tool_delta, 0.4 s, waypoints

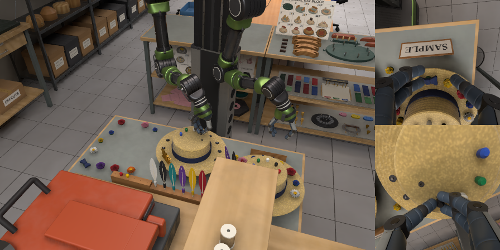R 59 929 1121, -1 100 5, -76 -4 65, 2, tips 0 -9 145, 12 8 147, -12 11 146. L 410 915 1073, 0 100 0, 88 0 -48, 40, tips 0 29 146, 12 -28 146, -12 -28 146. Base. Camera 1086, -1 62 78, 100 1 0

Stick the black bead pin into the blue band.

R501500508500500500498t500506497i500496499m500493497 L500500500500500500499t500500500i500500500m500500500 B500500500
